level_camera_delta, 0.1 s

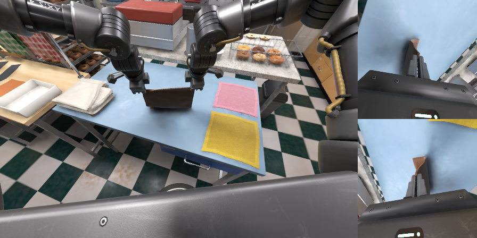R 67 383 464, -4 93 37, 8 38 -92, 3. L -170 383 446, -4 92 38, -9 -38 92, 4. Base. Head -6 54. Camera 1419, 0 81 58, 100 0 0

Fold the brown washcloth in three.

R501500501500500500497 L500500500500500500496 B500500500 E500500
